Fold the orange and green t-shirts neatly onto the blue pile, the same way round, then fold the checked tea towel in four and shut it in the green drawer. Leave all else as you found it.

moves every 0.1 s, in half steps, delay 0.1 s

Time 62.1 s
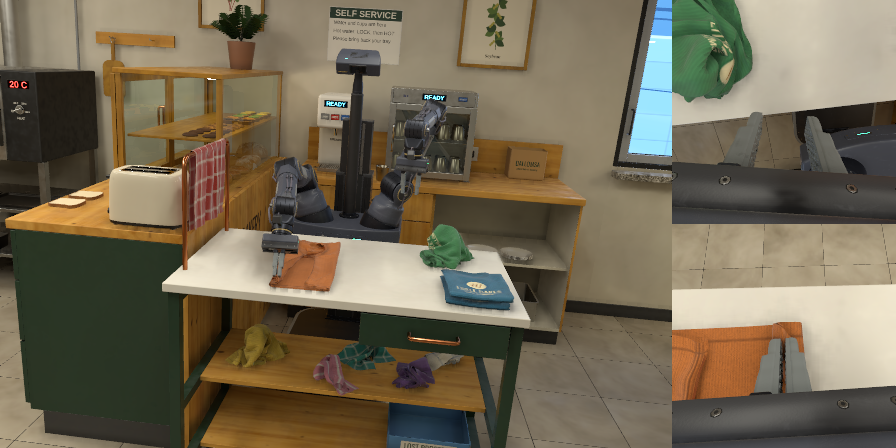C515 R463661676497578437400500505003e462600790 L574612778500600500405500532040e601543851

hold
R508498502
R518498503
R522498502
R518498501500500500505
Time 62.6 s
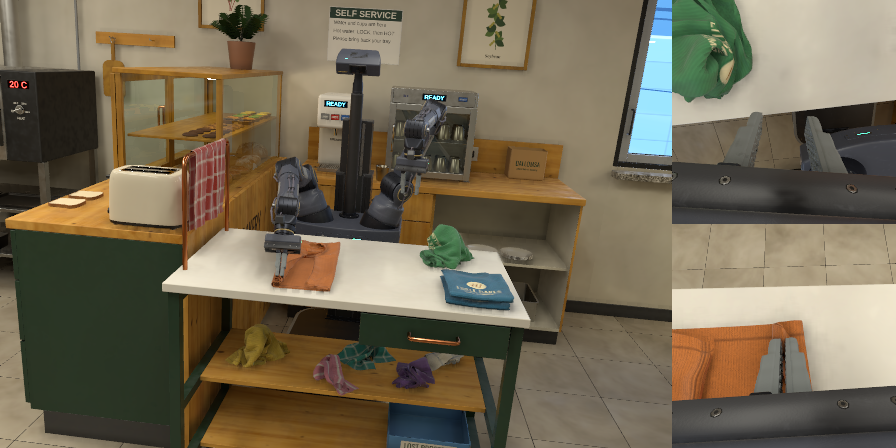C515 R466661676497578437400500505003e464600790 L574612778500600500405500532040e601543851

R512500503
R505500504500500500509
R501500504
R501500504498500499507
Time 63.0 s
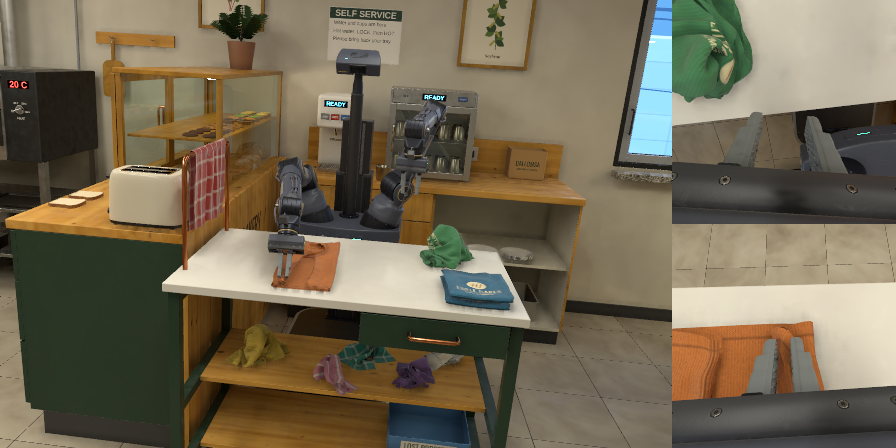C515 R468661676497578438400500505012e465600790 L574612778500600500405500532040e601543851

R501500504
R501500504500500500506
R501500504
R501500504
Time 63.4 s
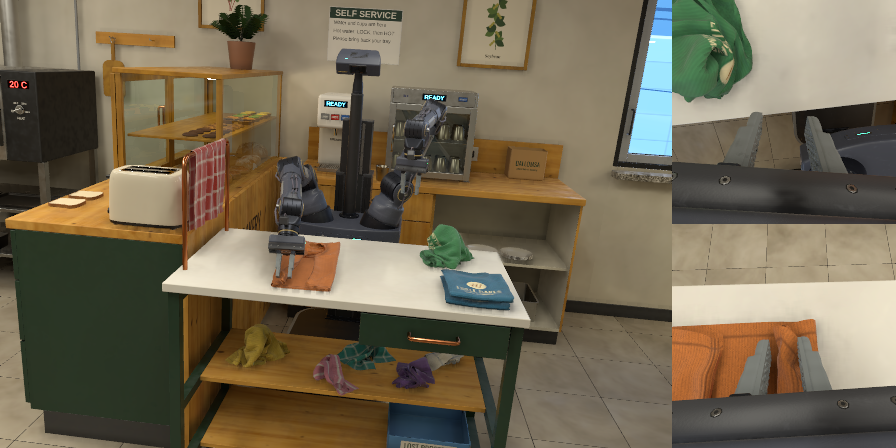C515 R468662677497578437400500505025e465599790 L574612778500600500405500532040e601543851

R510500503500498500500
R520500502498496499500
R525500501498496499500
R524500503499496502500
